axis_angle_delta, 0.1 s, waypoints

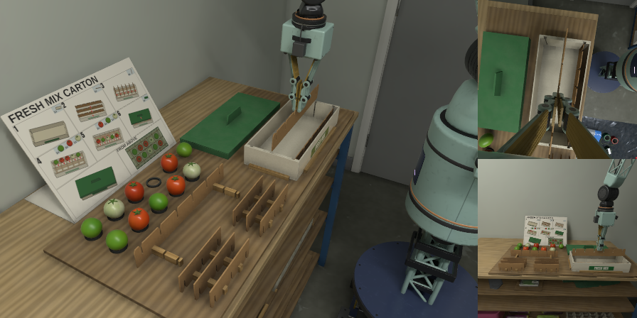R 511 168 153, 2 -2 -100, -100 0 -2, 2. Base. Camera 161 1184 695, 39 -72 -58, -88 -48 1

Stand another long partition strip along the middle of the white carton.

position: 0.0 0.2 -0.7; gripper: 0.0
base: 0.0 0.0 0.0
